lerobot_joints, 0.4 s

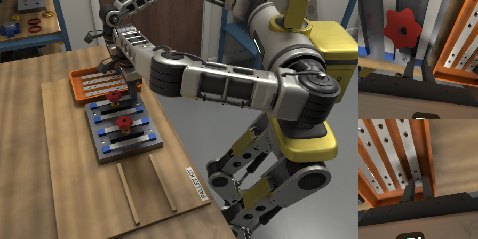R joints 105 39 -122 74 -72 71 10, 538 -274 884, 1 0 -100, 34 -94 0, 19. L joints 96 -7 -102 62 -79 81 88, 467 -92 901, 0 0 -100, 35 -94 0, 19. Torso joints 372. Base. Camera 340 728 1520, -2 -75 -67, -100 3 0
{"right_j1.pos": 104.6, "right_j2.pos": 38.5, "right_j3.pos": -122.0, "right_j4.pos": 74.4, "right_j5.pos": -72.2, "right_j6.pos": 71.4, "right_j7.pos": 9.8, "right_grip.pos": 17, "left_j1.pos": 95.6, "left_j2.pos": -7.2, "left_j3.pos": -102.2, "left_j4.pos": 62.1, "left_j5.pos": -78.7, "left_j6.pos": 81.2, "left_j7.pos": 88.2, "left_grip.pos": 17, "t1.pos": 371.5, "forward.pos": 0.0, "left.pos": 0.0, "turn_left.pos": 0.0}

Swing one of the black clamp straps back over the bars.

{"right_j1.pos": 104.6, "right_j2.pos": 38.5, "right_j3.pos": -122.0, "right_j4.pos": 74.3, "right_j5.pos": -72.2, "right_j6.pos": 71.4, "right_j7.pos": 9.6, "right_grip.pos": 31, "left_j1.pos": 95.4, "left_j2.pos": -7.3, "left_j3.pos": -102.2, "left_j4.pos": 61.8, "left_j5.pos": -78.4, "left_j6.pos": 81.4, "left_j7.pos": 87.9, "left_grip.pos": 31, "t1.pos": 371.5, "forward.pos": 0.0, "left.pos": 0.0, "turn_left.pos": 0.0}
